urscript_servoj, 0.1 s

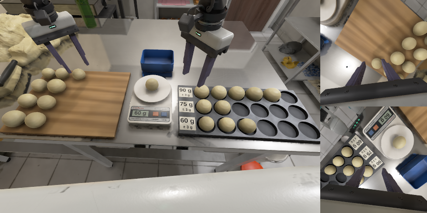R joints 116 31 -111 95 -68 82 -62, 472 -143 103, 0 -1 -100, 86 50 -1, 64. L joints 107 34 -113 61 -71 86 -119, 588 295 82, -1 -1 -100, -61 79 0, 61. Torso joints 282. Base. Head -4 56. Camera 141 -5 419, 56 -4 -83, -7 -100 0
servoj([2.0234, 0.5413, -1.9460, 1.6623, -1.1954, 1.4256, -1.0784]) # right
rq_move(127) # right
servoj([1.8674, 0.5964, -1.9661, 1.0730, -1.2398, 1.4988, -2.0700]) # left
rq_move(134) # left
set_torso([0.282])
set_base([0.000, 0.000, 0.0000])
set_head([-0.0693, 0.9766])

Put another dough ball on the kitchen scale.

servoj([2.0051, 0.3964, -1.9188, 1.5670, -1.1659, 1.4172, -1.0294]) # right
servoj([1.8502, 0.6010, -1.9705, 1.0257, -1.2483, 1.4938, -2.1191]) # left
set_head([-0.0688, 0.9755])
